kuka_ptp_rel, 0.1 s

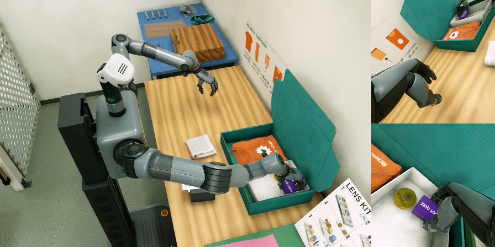R joints 88 57 -116 85 55 -32 77, 714 -250 50, 0 -6 -100, 100 -2 0, 51, tips 17 11 123, 26 79 125, 6 78 124, -15 78 121. L joints 32 110 -43 121 105 -35 -5, 514 371 161, -2 0 -100, -87 49 1, 39, tips 16 -19 123, 26 -75 125, 6 -75 125, -15 -75 121. Torso joints 630. Base. Camera 150 -935 1214, 12 71 -69, 97 -23 -6

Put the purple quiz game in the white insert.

R: PTP_REL {A1 -0.31, A2 -0.26, A3 0.07, A4 -0.30, A5 -0.26, A6 0.07, A7 0.19}
R: GRIP(36.4)
L: PTP_REL {A1 -0.01, A2 -0.03, A3 -0.02, A4 -0.07, A5 0.08, A6 0.00, A7 -0.10}
L: GRIP(39.5)
